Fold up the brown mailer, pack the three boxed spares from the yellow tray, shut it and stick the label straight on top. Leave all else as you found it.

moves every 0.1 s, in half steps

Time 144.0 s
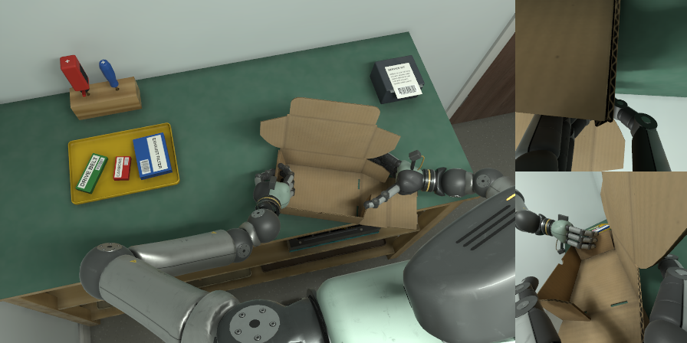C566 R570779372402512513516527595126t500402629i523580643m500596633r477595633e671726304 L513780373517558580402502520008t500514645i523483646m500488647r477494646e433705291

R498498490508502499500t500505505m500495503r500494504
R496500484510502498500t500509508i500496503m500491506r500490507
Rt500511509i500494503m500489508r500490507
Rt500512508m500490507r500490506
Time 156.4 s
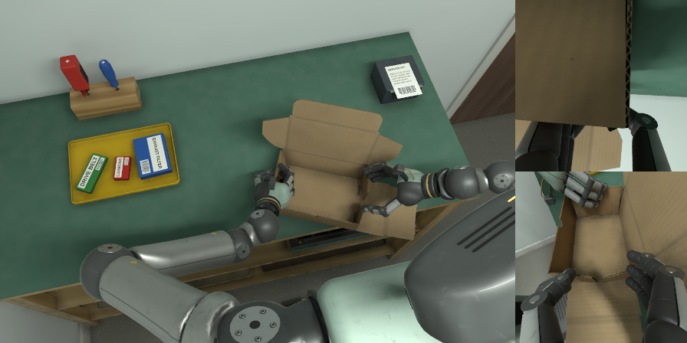C566 R573776359427566516521500598076t500452645i523546647m500546647r477546646e684712304 L513780374518557580402502521007t500514645i523484645m500489647r477494646e433705291

R500508498
hold
hold
Rt500500501
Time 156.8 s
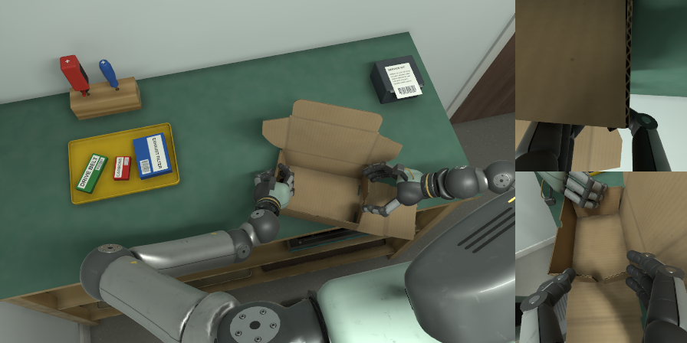C566 R573776360427566516521500598076t500452644i523546647m500546647r477546646e684712304 L513780374518557580402502521007t500514645i523484645m500489647r477494646e433705291

L498506498
L498502498t500494497r500505498
R502508498 L498500498t500494498i500499500m500505499
L498500498
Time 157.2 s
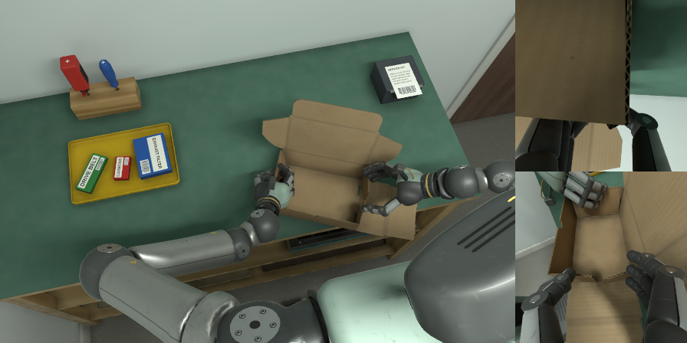C566 R573776360426566515521501598076t500452645i523546647m500546647r477546646e684712304 L513780373518557580402502521007t500514645i523484645m500489647r477494646e433705291

Lt500494498
hold
Rt500499500
Lr500504498
R499510496
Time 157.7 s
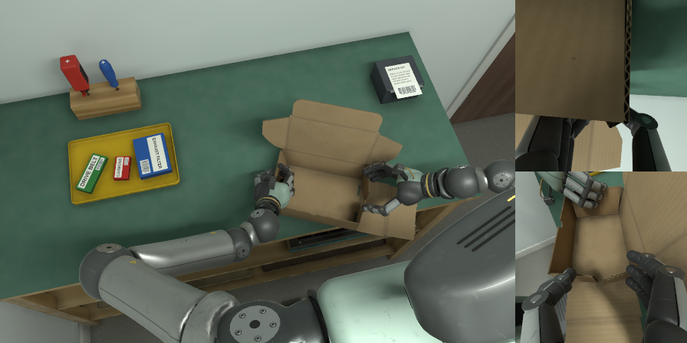C566 R573776360426566516521501598075t500453645i523546647m500546647r477546646e684712304 L513780373518558580402502521008t500514645i523484645m500489648r477494646e433705291

Rt500502500i500497500m500497500r500496500
R499512494t500505500r500497500 Lr500504499
Rt500518498i500491499m500490499r500490499
R501512494t500528495i500485499m500484499r500485499
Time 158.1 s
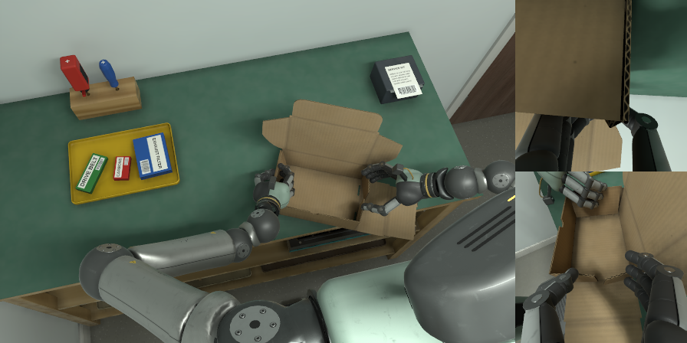C566 R573777360427566516521500598068t500458645i523542647m500544646r477542646e683712304 L513780373518558580402502521008t500514645i523484645m500488648r477494646e433705291

Rt500523496i500487499r500488499
Rt500507499i500496500m500494500r500497500
Rt500490503m500499501r500502501
R499504494498500498500t500484503i500506501m500504501r500507501
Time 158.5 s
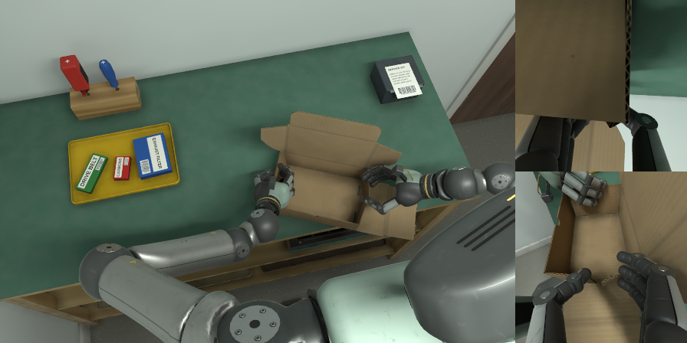C566 R573778360427566517521499598042t500474643i523532646m500534646r477532646e683712303 L513780373518558580402502521008t500514645i523484645m500488648r477494646e433705291

Rt500484502i500508501m500508501r500509501
Rt500485500i500509500m500510500r500508500
Rt500491500m500511501
R500500500500500500500m500510501 L500500498500500500500
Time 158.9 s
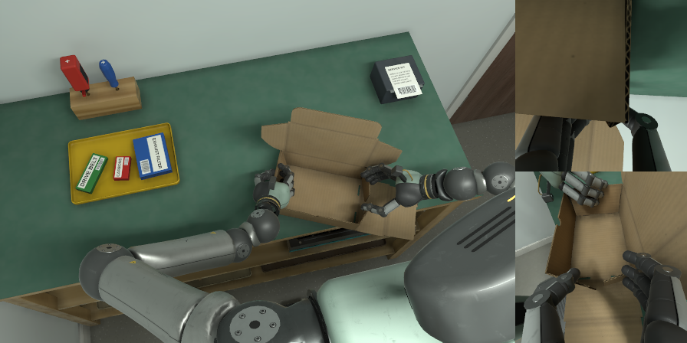C566 R572777359427566516521499598064t500458645i523541647m500540646r477541646e683712304 L513780373518558580402502521008t500514645i523484645m500488648r477494646e433705291

Rm500509501
hold
hold
Rm500504500
R502498498m500503500
